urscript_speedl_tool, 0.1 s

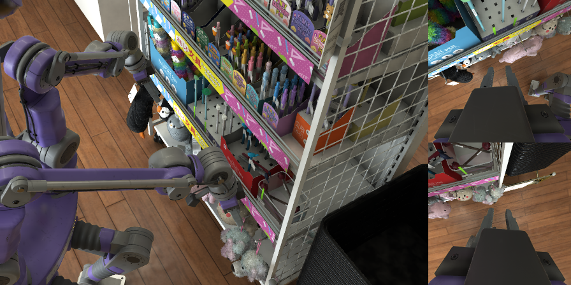R 105 1054 655, 30 95 6, 21 0 -98, 26. L -145 1074 1123, 35 93 7, 20 0 -98, 26. Camera 1723, 3 76 65, 100 -4 0

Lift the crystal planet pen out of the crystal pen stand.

speedl(in_tool([-0.024, -0.103, -0.006, 0.18, 0.42, -0.49]), a=5) # right
rq_move(172) # right
speedl(in_tool([0.086, 0.076, 0.093, 0.25, 0.53, -0.43]), a=5) # left
rq_move(172) # left
